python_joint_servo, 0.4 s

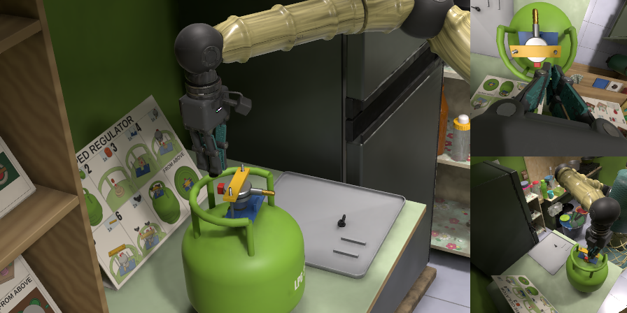R joints 127 14 73 76 126 93 -117, 776 67 388, 0 -1 -100, 10 99 -1, 4. Torso joints 492. Camera 131 1133 1167, 41 -74 -53, -89 -45 -7
arm.servo_j([2.210, 0.249, 1.267, 1.322, 2.191, 1.620, -2.051])
arm.gripper.move(0.004)
torso.move(0.492)

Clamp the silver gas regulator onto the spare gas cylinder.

arm.servo_j([2.226, 0.271, 1.277, 1.415, 2.199, 1.594, -1.988])
arm.gripper.move(0.000)
